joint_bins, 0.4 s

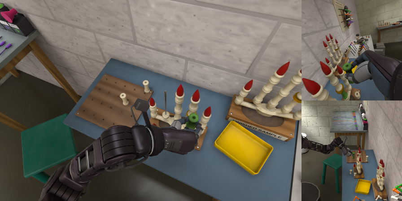R joints 55 1 48 110 -53 -74 62, 453 -541 237, 68 -45 -57, -55 -83 0, 5, tips 14 27 104, 14 51 105, 6 38 52, -8 35 47, -18 35 43. Torso joints 571. Base. Camera 270 -460 672, 51 4 -86, -6 -100 -8

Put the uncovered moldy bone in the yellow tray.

108 164 166 90 195 156 106 0 128 128 128 128 128 128 128 128 128 128 128 128 128 128 128 128 128 128 128
